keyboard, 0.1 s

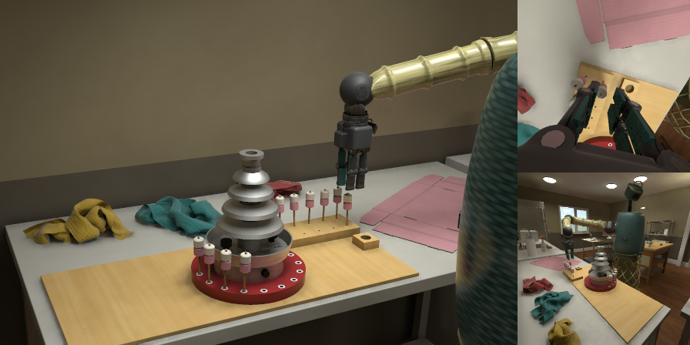R 249 557 1569, 0 100 -1, 46 -1 -89, 27. Base. Camera 715, 1 33 94, 100 -3 0

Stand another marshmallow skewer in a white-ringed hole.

> a2 f5
